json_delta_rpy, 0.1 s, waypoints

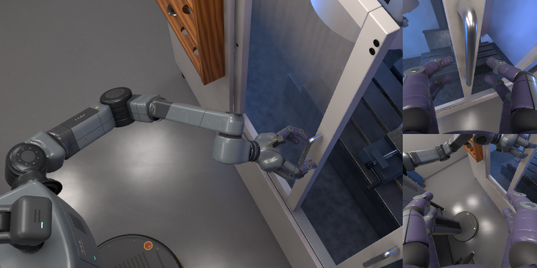R 387 -289 1496, 18 78 -61, 89 -39 -24, 151, tips 22 -87 176, 22 87 176, -22 87 176, -22 -87 176. L 805 -51 1346, 82 -27 -50, -32 -95 0, 70, tips 22 44 176, 22 -45 176, -22 -52 176, -22 45 176. Camera 380 -384 2626, 13 38 -91, 89 -44 -6

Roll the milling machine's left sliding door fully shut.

{"right": {"position": {"x": -0.4, "y": -0.9, "z": 0.0}, "rotation": {"roll": 0.0, "pitch": 0.0, "yaw": -0.1}}, "left": {"position": {"x": -13.3, "y": 3.0, "z": 8.2}, "rotation": {"roll": 0.0, "pitch": 0.0, "yaw": -0.1}, "grip": 0.49, "thumb": {"thumb_x": 0.2, "thumb_y": 2.7, "thumb_z": -0.2}, "index": {"index_x": 0.0, "index_y": -1.8, "index_z": 0.1}, "middle": {"middle_x": 0.0, "middle_y": 4.4, "middle_z": -0.1}, "ring": {"ring_x": 0.0, "ring_y": 2.5, "ring_z": 0.0}}}
